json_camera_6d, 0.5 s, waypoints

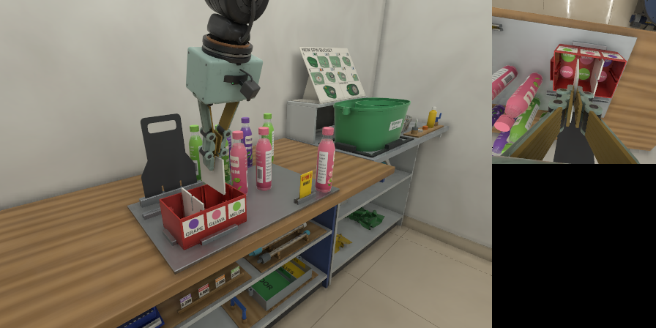R -80 -12 610, -19 79 59, -79 24 -57, 3. Camera 383, -3 -94 -35
{"arm": {"position": [-0.080, -0.012, 0.610], "rotation": [0.586, 0.569, -0.577, -0.789, 0.237, -0.567], "gripper": 0.003}}

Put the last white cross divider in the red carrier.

{"arm": {"position": [-0.079, 0.026, 0.624], "rotation": [0.587, 0.567, -0.578, -0.788, 0.235, -0.569], "gripper": 0.000}}
